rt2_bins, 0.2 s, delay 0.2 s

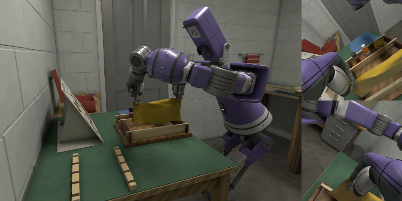R 363 108 194, 0 0 -100, -13 99 0, 0, tips 15 39 123, 17 53 124, 6 45 63, -10 43 56. L 567 131 194, 0 0 -100, -13 99 0, 0, tips 14 -39 123, 17 -54 124, 6 -45 62, -10 -43 56. Base. Camera 697 925 395, -23 -94 -23, -97 23 1

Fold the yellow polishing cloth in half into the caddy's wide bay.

0 128 130 109 128 128 128 255 128 128 128 128 128 128 128 128 128 128 128 128 128 130 110 129 129 128 255 128 128 128 128 128 128 128 128 128 128 128 128 128 128 128
